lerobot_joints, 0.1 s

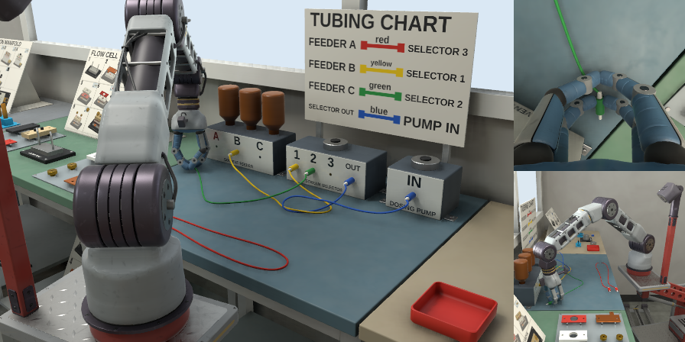R joints -28 51 70 1 70 -86, 859 305 16, -17 -8 -98, -41 91 0, 0, tips 18 -4 146, 18 6 145, -18 11 144, -18 -11 144. Torso joints 405. Base. Camera -270 -540 512, 82 46 -35, 48 -88 -3
{"j1.pos": -27.7, "j2.pos": 51.0, "j3.pos": 69.8, "j4.pos": 0.5, "j5.pos": 70.0, "j6.pos": -86.4, "grip.pos": 0, "thumb_x.pos": 18.4, "thumb_y.pos": -3.6, "thumb_z.pos": 145.5, "index_x.pos": 18.4, "index_y.pos": 5.7, "index_z.pos": 145.3, "middle_x.pos": -18.4, "middle_y.pos": 11.3, "middle_z.pos": 143.9, "ring_x.pos": -18.4, "ring_y.pos": -11.3, "ring_z.pos": 143.9, "t1.pos": 405.1, "forward.pos": 0.0, "left.pos": 0.0, "turn_left.pos": 0.0}

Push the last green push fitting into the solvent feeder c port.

{"j1.pos": -27.6, "j2.pos": 50.7, "j3.pos": 69.3, "j4.pos": 0.5, "j5.pos": 71.2, "j6.pos": -86.5, "grip.pos": 0, "thumb_x.pos": 18.4, "thumb_y.pos": 21.1, "thumb_z.pos": 129.4, "index_x.pos": 18.4, "index_y.pos": -28.0, "index_z.pos": 121.7, "middle_x.pos": -18.4, "middle_y.pos": -21.2, "middle_z.pos": 124.5, "ring_x.pos": -18.4, "ring_y.pos": 20.5, "ring_z.pos": 125.1, "t1.pos": 404.9, "forward.pos": 0.0, "left.pos": 0.0, "turn_left.pos": 0.0}
